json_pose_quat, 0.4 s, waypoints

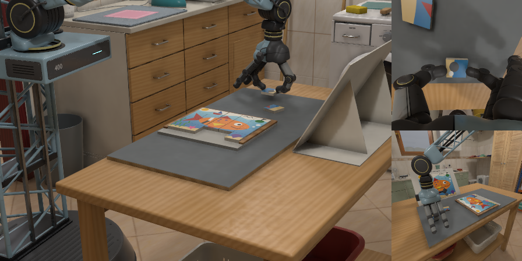R 689 406 42, -4 0 -100, -99 15 4, 39, tips 0 -33 158, 30 116 164, 0 30 160, -30 114 166. Camera 1407 -1544 667, -43 83 -35, 89 45 -3
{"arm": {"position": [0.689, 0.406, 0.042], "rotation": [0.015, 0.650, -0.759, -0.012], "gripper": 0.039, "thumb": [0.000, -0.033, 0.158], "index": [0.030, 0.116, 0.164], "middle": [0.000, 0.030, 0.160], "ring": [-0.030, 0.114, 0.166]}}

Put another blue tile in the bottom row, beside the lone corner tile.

{"arm": {"position": [0.690, 0.333, 0.058], "rotation": [0.015, 0.544, -0.839, -0.020], "gripper": 0.024, "thumb": [0.000, -0.031, 0.157], "index": [0.030, 0.115, 0.165], "middle": [0.000, 0.027, 0.159], "ring": [-0.030, 0.118, 0.162]}}
